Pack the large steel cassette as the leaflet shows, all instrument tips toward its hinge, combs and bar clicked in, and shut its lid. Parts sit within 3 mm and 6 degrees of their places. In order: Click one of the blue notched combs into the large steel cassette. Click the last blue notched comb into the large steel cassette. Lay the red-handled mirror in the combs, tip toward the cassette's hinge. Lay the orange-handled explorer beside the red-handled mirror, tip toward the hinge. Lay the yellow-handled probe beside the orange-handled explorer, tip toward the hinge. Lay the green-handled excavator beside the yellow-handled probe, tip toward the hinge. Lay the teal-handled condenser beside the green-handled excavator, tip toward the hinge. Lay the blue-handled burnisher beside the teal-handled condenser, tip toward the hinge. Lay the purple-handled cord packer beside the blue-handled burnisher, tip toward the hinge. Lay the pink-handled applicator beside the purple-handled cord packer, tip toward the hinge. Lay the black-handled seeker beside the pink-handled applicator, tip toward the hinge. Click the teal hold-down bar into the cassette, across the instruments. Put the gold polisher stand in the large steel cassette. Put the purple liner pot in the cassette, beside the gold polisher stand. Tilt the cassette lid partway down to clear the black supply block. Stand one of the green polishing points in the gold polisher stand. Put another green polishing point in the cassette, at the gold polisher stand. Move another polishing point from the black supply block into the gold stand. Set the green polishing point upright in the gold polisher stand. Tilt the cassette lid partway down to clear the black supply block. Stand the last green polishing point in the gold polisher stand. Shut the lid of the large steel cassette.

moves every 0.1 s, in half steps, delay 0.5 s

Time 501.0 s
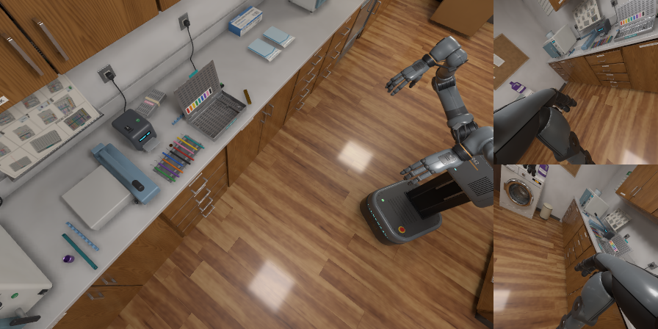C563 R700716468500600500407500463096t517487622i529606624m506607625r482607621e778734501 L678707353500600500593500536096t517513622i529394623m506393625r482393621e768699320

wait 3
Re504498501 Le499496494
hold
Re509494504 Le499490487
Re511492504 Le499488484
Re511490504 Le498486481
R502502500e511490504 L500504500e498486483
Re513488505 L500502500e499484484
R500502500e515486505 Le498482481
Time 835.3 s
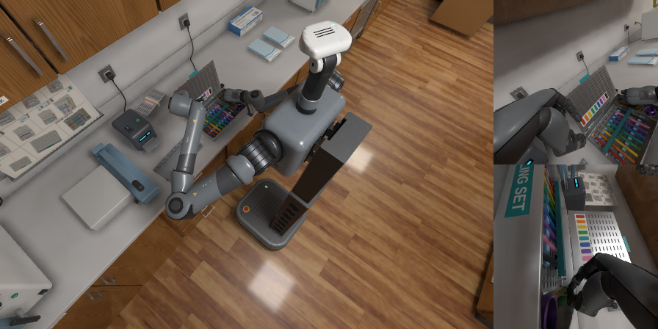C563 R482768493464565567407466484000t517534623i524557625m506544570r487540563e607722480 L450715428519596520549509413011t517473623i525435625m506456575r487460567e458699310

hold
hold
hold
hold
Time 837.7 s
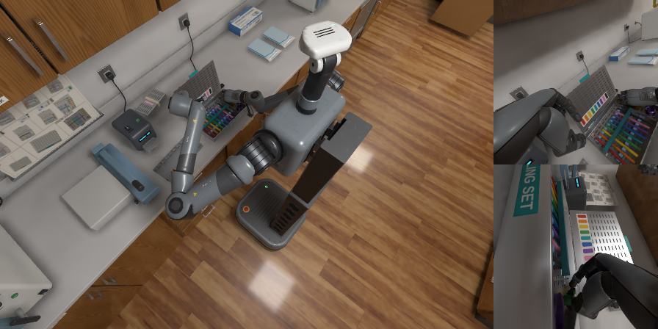C563 R483769493464565567407466484006t517530623i525563625m506544574r487540566e607723480 L450715428519596520549509413011t517473623i525435625m506456575r487460567e458699310

hold
hold
hold
R507490504498504502500 L499494512502496500500
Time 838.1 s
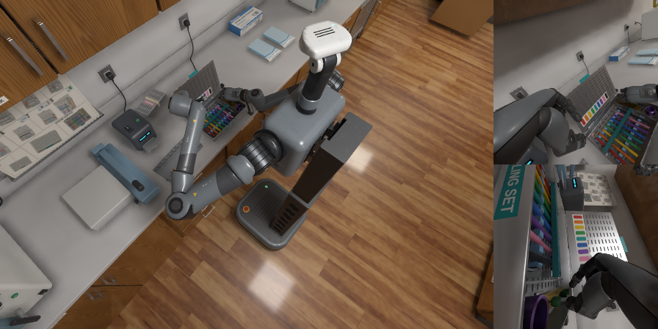C563 R483765493464565567407466484006t517530623i525563625m506544575r487540566e607721481 L450715428519596520549509413011t517473623i525435625m506456575r487460567e458699310

R518478510493508503500 L496490528504490501500
R540464521485514503500 L493492554508478502500
R562454534477520503500 L489494579512468503500
R575450543472524506500e563444510 L488494594513462505500
R580452546469526510500e568434507 L489496600513460507500
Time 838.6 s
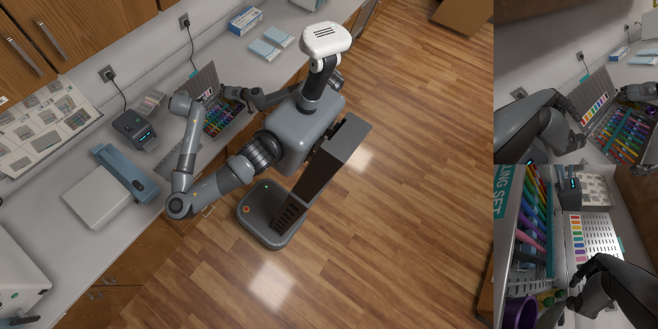C563 R483763493464565567407466484006t517530623i525563625m506544575r487541566e608720481 L450715428519596520549509413011t517473623i525435625m506456575r487460567e458699310

R584454545469526510500 L490498602513460507500
R586454545469526510500 L492498603512460509500
R586456545469526512500 L494498603510460510500
R589458544470526514500 L496500602510460510500
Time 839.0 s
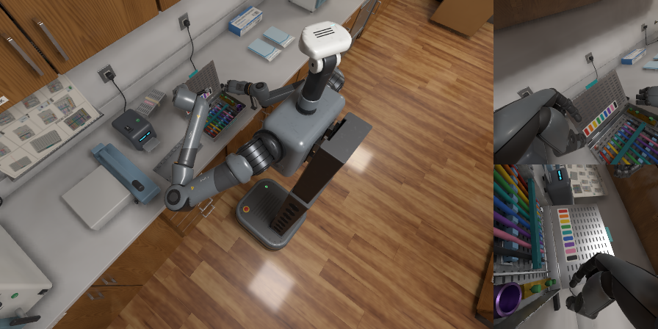C563 R491755497469571563407463497006t517530623i525563625m506544575r487541566e615715483 L448713439514595528561513422011t517473623i525435625m506456575r487460567e454703321

R587462541472524516500 L499500588508466510500
R583466541472522516500e568452439 L499500571506472510500
R576472537475518513500e559482433 L496502548505480507500
R567478531481516512500e548494437 L494506527503488505500
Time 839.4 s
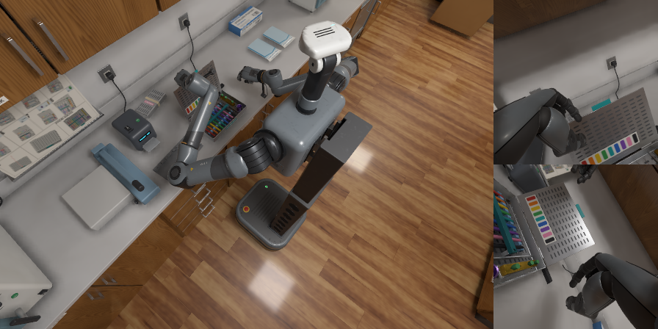C563 R509745507474583550412458523006t517530623i525563625m506544575r487541566e631699483 L445712461500592538580522445011t517473623i525435625m506456575r487460567e453710346

R549486521488512510500e533500452 L496504511
R530494513493508505500
R515498507498504502500
L500502500
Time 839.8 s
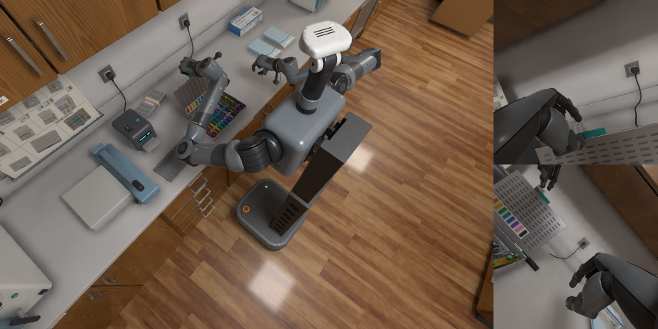C563 R527737515471589535423457547006t517530623i525563625m506544575r487541566e646683473 L444712481484590541590530468011t517473623i525435625m506456575r487460567e457709369

R502502502500500500500
R500500500
hold
hold
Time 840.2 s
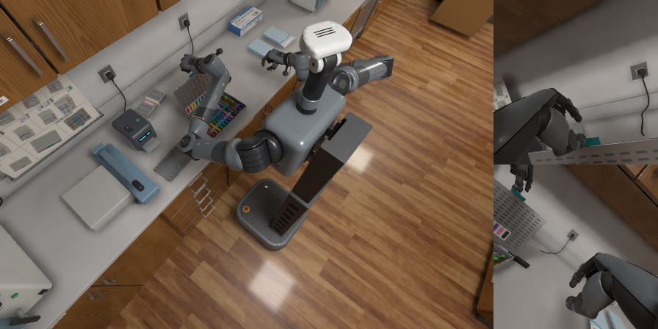C563 R538734519467591527431458558006t517530623i525563625m506544575r487541566e654682463 L443713484480589541591532473011t517473623i525435625m506456575r487460567e458709374

L500510498
L503522497500500498500
L505530495
R500500500 L507532495t500497500i500502500e502510490
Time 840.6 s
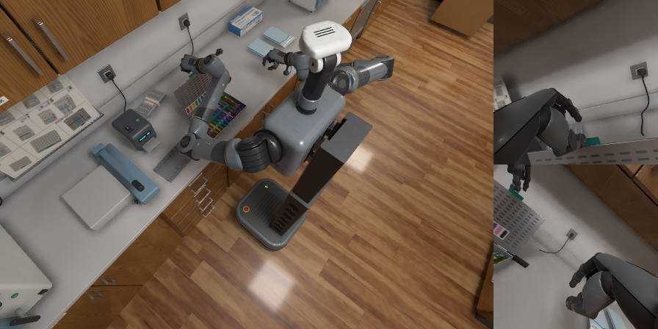C563 R539734520467591527431458559006t517530623i525563625m506544575r487541566e654682463 L443713484480589541591533473011t517473623i525435625m506456575r487460567e458709373

L507528495m500500499r500500499e500506492
L505520495t501493499i500505499m500500497r500500497
L510508492t501500500i500499500m500500499r500500499
L517498485502500502500t501497499i500503499
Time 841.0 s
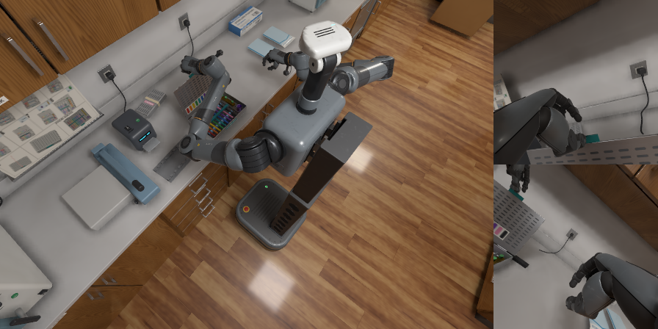C563 R539734519467591527431458559006t517530623i525563625m506544575r487541566e654682463 L443715484481589541591532473011t517473623i525435625m506456575r487460567e459710373

L535494473505500507500t500502501i500499501m500500502r500500502
L552494460506500510500t500498500i500503500m500500501r500500501
L566500451508498510500t500495499i500506498m500500497r500500498e507522469
L573508444510498512500t499501500i500501500m500500501r500499500e510524465
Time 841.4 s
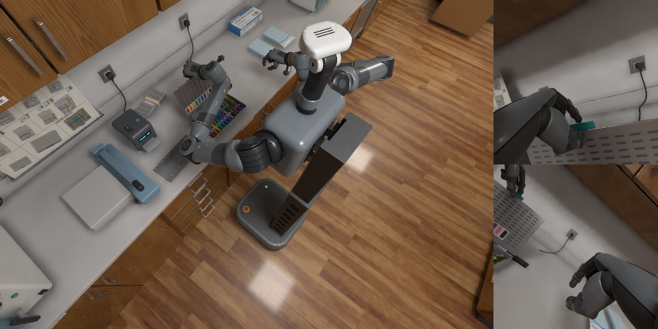C563 R539734520467591527431458559006t517530623i525563625m506544575r487541566e654682463 L445721483481589541591532473007t517469623i525437624m506456574r487460566e459712371

L576516443509500514500m500500501r500500501e512528464
L573526444509500514500i500497501e513528466
L571538448510500512500e517528467
L568546449510500512500e519526467
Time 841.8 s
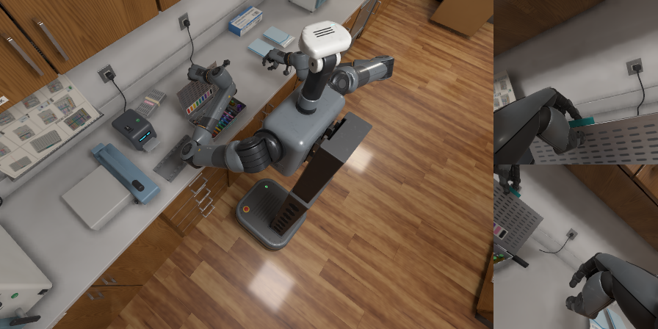C563 R539734520467591527431458559006t517530623i525563625m506544575r487541566e654682463 L452720478477587544589537474006t517469623i525437625m506456575r487460567e460715367

L563554452508500512500e521524470
L556562457508500512500e520524474
L546562465508500512500e519522478
L537556471508500510500e518518483
